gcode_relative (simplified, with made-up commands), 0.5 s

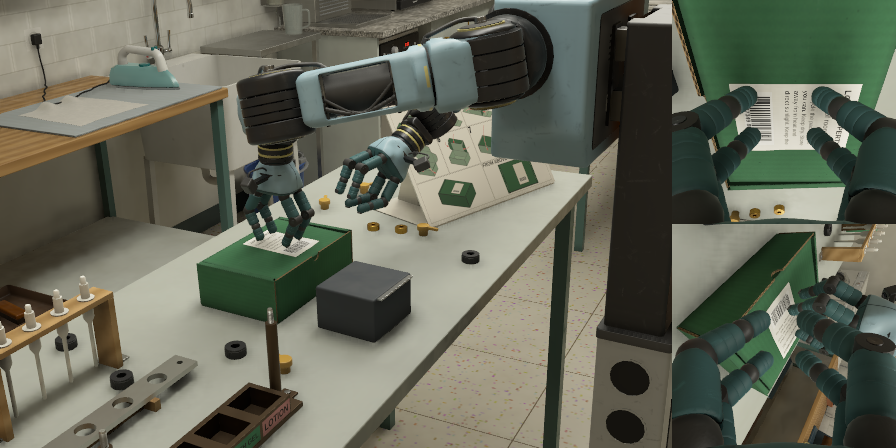R 412 12 152, 35 77 -53, 22 48 85, 18, tips 19 -17 131, 19 17 131, -19 17 131, -19 -17 131. L 499 120 107, 3 0 -100, 100 -1 3, 39, tips 19 28 131, 19 -27 131, -19 -27 130, -19 27 130. Base. Camera -335 1255 662, 50 -79 -36, -85 -52 -4

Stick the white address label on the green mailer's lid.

T1 G91 G1 X-8.1 Y-62.8 Z33.7 A0.0 B0.0 C0.0 S18.3
T2 G91 G1 X-5.8 Y-6.6 Z-6.1 A0.0 B0.0 C-0.2 S41.0
T2 M100 (thumb) 0.0 2.8 1.1
T2 M100 (index) 0.0 -5.0 1.4
T2 M100 (middle) 0.0 -4.9 1.4
T2 M100 (ring) 0.0 5.0 1.4
